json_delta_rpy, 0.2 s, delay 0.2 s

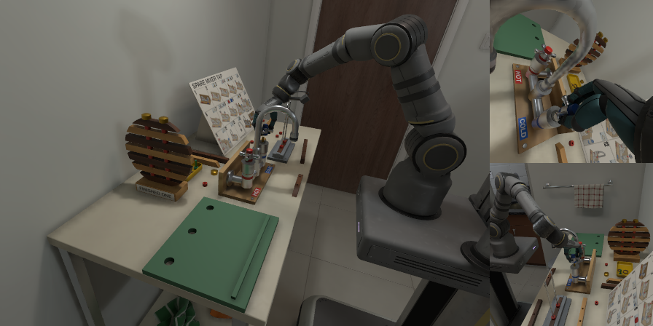R 505 -116 156, -1 -1 -100, 78 62 -1, 15, tips 13 23 104, 21 49 105, 6 51 105. Base. Camera 303 693 493, 27 -83 -49, -94 -34 6

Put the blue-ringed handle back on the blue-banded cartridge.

{"arm": {"position": {"x": -0.1, "y": -0.1, "z": -0.5}, "grip": 0.01}}
